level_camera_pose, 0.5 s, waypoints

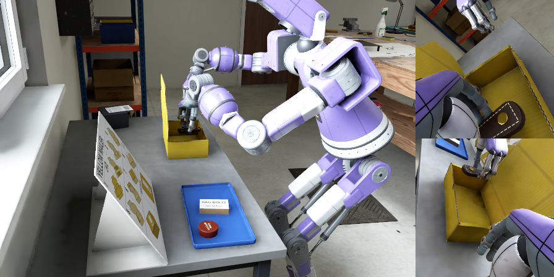R -54 541 1697, 0 100 0, -41 0 -91, 31, tips 15 24 124, 24 70 125, 6 70 125, -10 40 66. L -65 544 1412, -12 99 -6, 40 -1 -92, 32, tips 15 -22 124, 24 -69 125, 6 -69 125, -10 -42 56. Base. Camera 655, 1 39 92, 100 -2 0
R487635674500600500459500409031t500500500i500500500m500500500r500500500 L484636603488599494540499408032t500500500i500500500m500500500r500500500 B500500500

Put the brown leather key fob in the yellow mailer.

R487635674500600500459500409030 L478636620487599497518500402018t501486497i499509498m500506498
